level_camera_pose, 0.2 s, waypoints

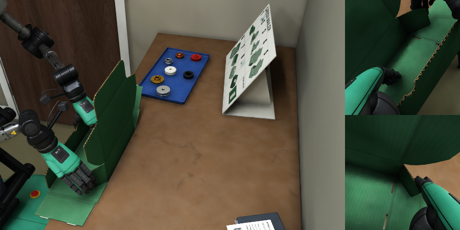R -303 830 750, -16 93 34, 82 31 -48, 96, tips 15 -35 107, 21 128 108, 4 129 110, -13 130 105, -30 123 86. L -283 852 926, -10 99 8, -80 -13 59, 96, tips 15 16 121, 21 -109 123, 4 -109 124, -13 -110 120, -28 -107 100. Base. Camera 1656, 0 64 77, 100 0 0
R424707437484593534582531452096t500500500i500500500m500500500r500500500l500500500 L429713482490599508420487559096t500500500i500500500m500500500r500500500l500500500 B500500500

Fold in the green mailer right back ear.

R425712438486593533582530450096i500499501m500500501l499502498 L429716482485598511421482559096t499500500m501502501
